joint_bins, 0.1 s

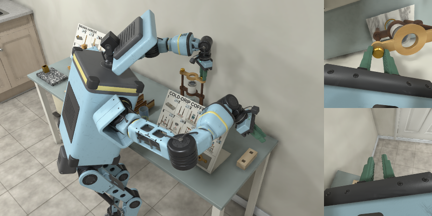R joints 145 73 -118 108 -130 80 81, 551 -532 351, 56 -53 -64, -69 -72 0, 19. L joints 118 4 -86 46 -89 98 -143, 628 62 292, -1 0 -100, 9 100 0, 25. Torso joints 444. Base. Camera -181 -1178 1207, 32 72 -61, 91 -42 -3

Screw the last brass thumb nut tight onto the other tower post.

128 128 128 128 128 128 128 44 128 129 128 129 128 127 107 81 128 128 128 128
